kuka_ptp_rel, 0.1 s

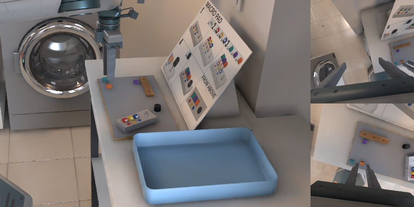R joints 104 12 -114 98 -79 68 65, 575 5 62, 0 0 -100, 27 -96 0, 28. L joints 103 41 -90 79 98 -100 39, 690 312 230, 0 0 -100, 0 -100 0, 128. Torso joints 637. Camera 539 -1495 868, 11 85 -52, 99 -10 5

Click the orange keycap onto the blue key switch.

R: PTP_REL {A1 -0.69, A2 -0.15, A3 -0.39, A4 -0.17, A5 -0.68, A6 -0.49, A7 0.17}
